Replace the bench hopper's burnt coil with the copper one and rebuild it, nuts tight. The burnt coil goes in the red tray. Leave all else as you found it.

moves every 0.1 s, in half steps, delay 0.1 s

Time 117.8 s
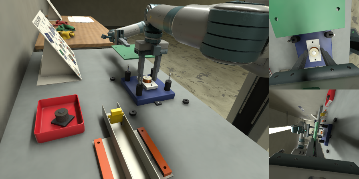C531 R493559462540500408500600500006e547535542 L518579405500600500592500540060e546509324

R511492479 L499414482
R520490459 L494398460500500500504
R533488432 L486396419
R542486410 L479406379e540452414
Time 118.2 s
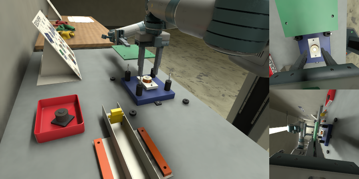C531 R494559458540500408500600500006e547535543 L517567402499600500592501540064e548502320

R549486392 L473426347e551466396
R553486382 L468446329500500500505e559480389
R555488377 L466466319e563494391
R557492379 L466480317e564504399
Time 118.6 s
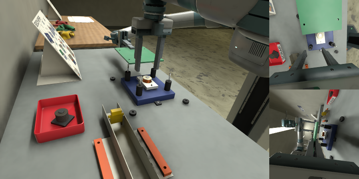C531 R501558442539500408500600500006e548535543 L512556378500600500592500540069e557497303

R555498385 L466496315e564508407
R549504396 L466508315500500500504e562516415
R538512420 L466526317e561522423
R527518443 L466540321
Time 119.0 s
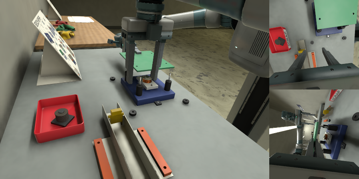C531 R509558424539500408500600500006e545537540 L506555350500600501592500540073e568499288

R517516469 L471564335498500500500
R509508486 L474582357498500500503
L483592397
L489588438
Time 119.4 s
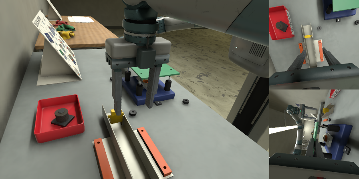C531 R511561419540500408500600500006e545539538 L501565325501600501592499540076e575506280

L497562470
L500534490
hold
hold
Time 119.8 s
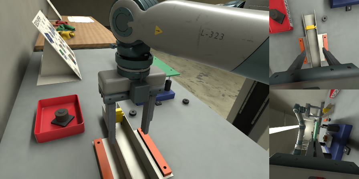C531 R512561419540500408500600500006e545539538 L500575319500600500592499540076e576510279

hold
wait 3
R502496502 L502498502
hold
hold
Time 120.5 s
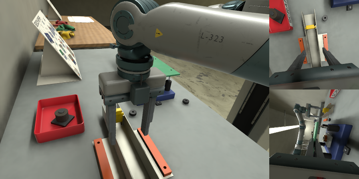C531 R512561419540500408500600500006e545539538 L500576319500600500592500540076e576510279

hold
R502494500
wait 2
R502496500
R502502500
R504506500
R504510500
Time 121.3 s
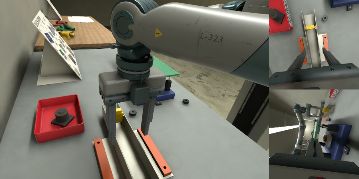C531 R511562419540500408500600500006e545540538 L500576319500600500592500540076e576510279

R504510500
R502510500
R502510500
R502508500
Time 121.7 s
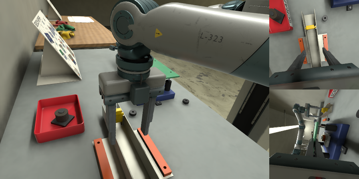C531 R512564419540500408500600500006e545541537 L500576319500600500592500540076e576510279

R502508500
R502510500
R502510500
R502510500
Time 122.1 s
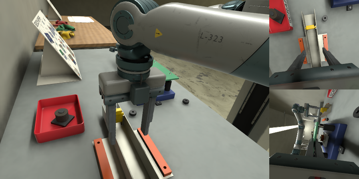C531 R511566419540500408500600500006e545542537 L500576319500600500592500540076e576510279

R502510500
R504510500
R504510500
R502508500
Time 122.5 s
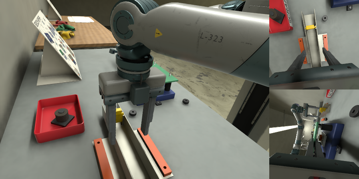C531 R511569419540500408500600500006e545544536 L500576319500600500592500540076e576510279

R502508500
R502508500
R504510500
R504510500
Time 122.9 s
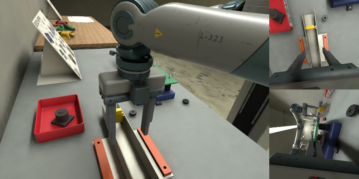C531 R511571419540500408500600500006e545545535 L500576319500600500592500540076e576510279

R504508500
hold
hold
R502498500
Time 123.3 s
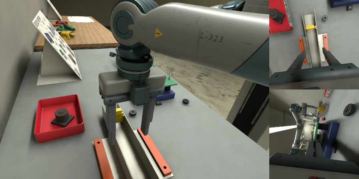C531 R511573419540500408500600500006e545546535 L500575319500600500592500540076e576510279

hold
hold
R502496500
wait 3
R502498500500500500520
hold
hold
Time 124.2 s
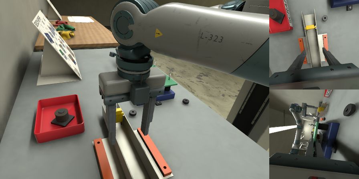C531 R511572419540500408500600500026e545545535 L500576319500600500592500540076e576510279

hold
R498498508 L502504500
R489500531 L502518500
R478500555 L502536500
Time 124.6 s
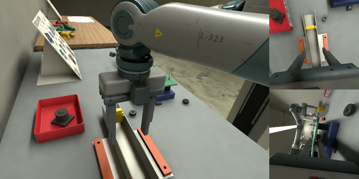C531 R511572419540500408500600500026e545545535 L500576319500600500592500540076e576510279

R469498575 L502550500
R464494588 L502556502
R460490598 L504556502
R457488604 L502546500
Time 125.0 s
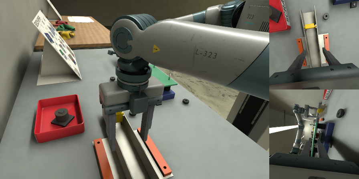C531 R506573431540500408500600500026e547544538 L500584319500600500592500540076e576515279

R457488608e496482504 L504530500
R459488606 L502514500
R462488598
R469488577
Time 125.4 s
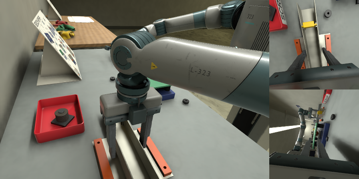C531 R499571448540500408500600500026e547541540 L500589319500600500592500540076e576517279

R482492549
hold
hold
hold
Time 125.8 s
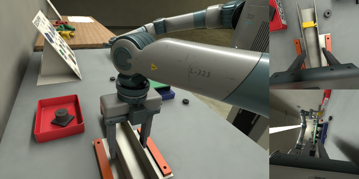C531 R496570456540500408500600500026e547541539 L500589319500600500592500540076e576517279

hold
L502498500500502500464
hold
hold
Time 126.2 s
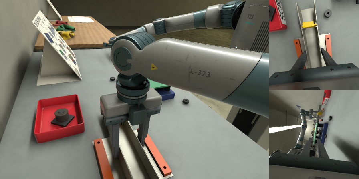C531 R496570456540500408500600500026e547541539 L500589319500600500592500539056e576517279

L502498500500500500500
R502498500 L502490500
L502472500
L502448500
L502424500
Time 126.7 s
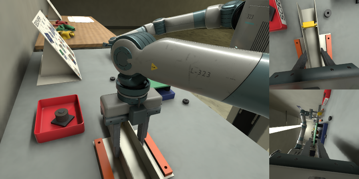C531 R495570456540500408500600500026e547541539 L500587319500600500592500539056e576516279

L502406502e494452502
L502406500
L502410508
L507424522
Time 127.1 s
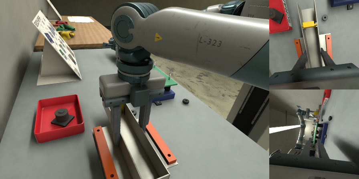C531 R496570456540500408500600500026e547541539 L500574319500600500592500539056e576509279

L510430548
L518434581
L521434611
L526436633e454468550
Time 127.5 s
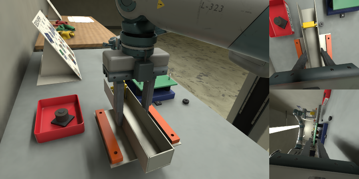C531 R496570456540500408500600500026e547541539 L502564329500600500592500540056e573505282

L528436643e449468558
L531436647e445466567
L531440649e443466575
L531442651e444466581
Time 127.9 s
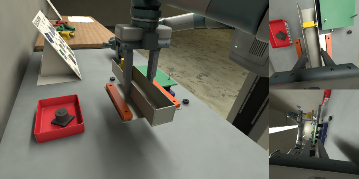C531 R496570456540500408500600500026e547541539 L506555352500600500592500540056e565499291

R502494496506494504500 L531444653e442464591
R502482490518480509500 L533446653e444466595
R501476476535460520504 L533448653e446466600
R498478458552438536500 L533450653e449464608
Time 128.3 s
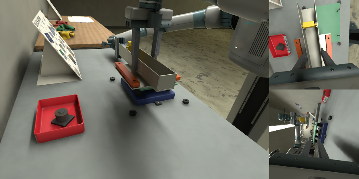C531 R495569455547508412496600507030e543537536 L510548376500600500592500540056e556494306

R492488446562422551503 L531454649e453466612
R481494441567412565500 L530460643e457470614
R475498443563408575500 L528470627e465478604
R467498443554406584500 L523486601e474488583
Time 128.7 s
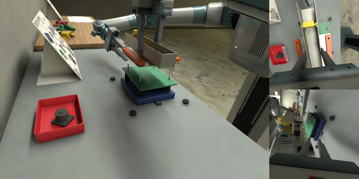C531 R493568446569550448459587528033e526521510 L514542399500600500592500540056e549489323

R461500442544406588505 L517506569e481506557
R453502438532406593500 L512530538e487520529
R447504430518406597503 L507546516e490532510
R441506425504406598500 L504556504e494538498
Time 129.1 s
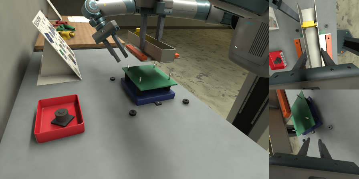C531 R486569437549587493414550509041e522504492 L516546408500600500592500539056e547490330

R445510424494410592500 L502558502e494540498
R453518434487424577500 L504556500e496540494
R468520451487444557500 L502548500e496532498
R483516471489466533500 L502530500e498520498
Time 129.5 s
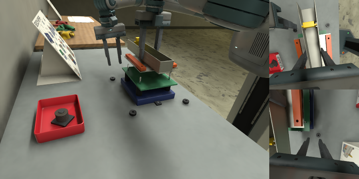C531 R478572427507600503406508467041e523497494 L516556408500600500592500540056e546496329

R495508484493484516500
hold
hold
hold
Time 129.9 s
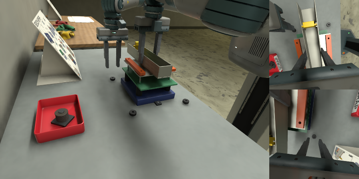C531 R477574425500600500408500460041e523497496 L516559408500600500592500539056e546497329

R502498500
hold
hold
L504492498
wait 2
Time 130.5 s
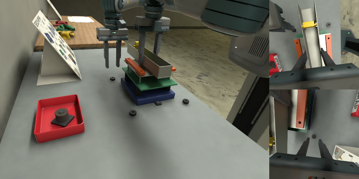C531 R477574425500600500408500460041e523498496 L516559408500600500592500539056e546497329

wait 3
L502494498
L502496498
L502500498
L502504500
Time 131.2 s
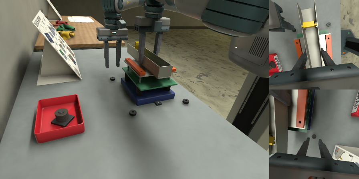C531 R477574425500600500408500460041e523498496 L516559408500600500592500539056e546497329

L502506500
L502508500
L502508500
L504508500
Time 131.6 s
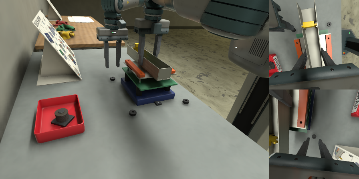C531 R477574425500600500408500460041e523498496 L516561408500600500592500539056e546499329

L504506500
L504506500
L502506498
L502506498
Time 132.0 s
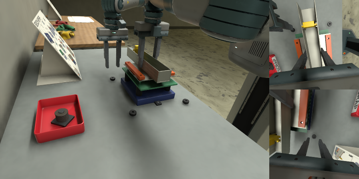C531 R477574425500600500408500460041e523498496 L516564408500600500592500539056e545500329

L502506498
L502506500
L504508500
L504508500
